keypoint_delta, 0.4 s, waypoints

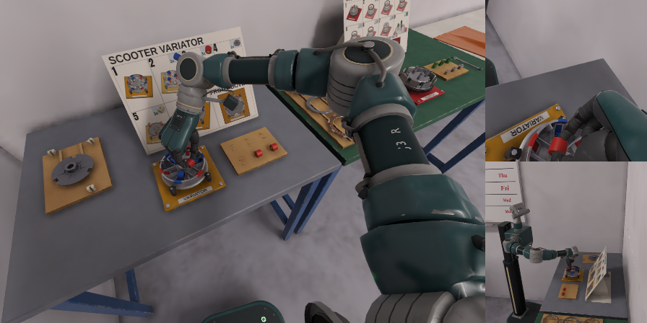R -143 454 350, 0 100 1, -55 1 -84, 5, tips 15 32 124, 16 60 125, 7 45 63, -10 43 56, -22 41 51. Base. Camera 556, 0 80 61, 100 0 0

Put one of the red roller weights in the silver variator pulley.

R501504501495501493501501502t502514496i501489496m500500500r500500500l500500500 B500500500
